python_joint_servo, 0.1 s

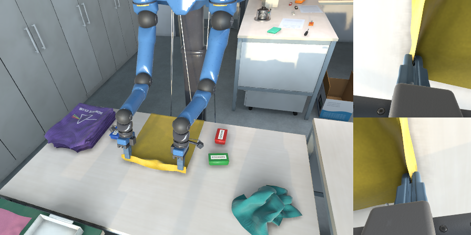R joints -8 37 59 -2 -82 -82, 696 -135 835, 24 0 -97, 97 0 24, 2. L joints -7 36 60 -2 -83 -83, 694 149 835, 24 0 -97, -97 0 -24, 2. Torso joints 661. Base. Camera 1349 424 1713, -72 -30 -63, -32 94 -8
right.servo_j([-0.143, 0.642, 1.033, -0.037, -1.431, -1.426])
right.gripper.move(0.002)
left.servo_j([-0.118, 0.630, 1.055, -0.028, -1.443, -1.452])
left.gripper.move(0.002)
torso.move(0.661)
base.move(0.000, 0.000, 0.000)

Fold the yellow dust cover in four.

right.servo_j([-0.144, 0.640, 1.033, -0.048, -1.352, -1.423])
right.gripper.move(0.000)
left.servo_j([-0.118, 0.627, 1.056, -0.037, -1.364, -1.451])
left.gripper.move(0.000)
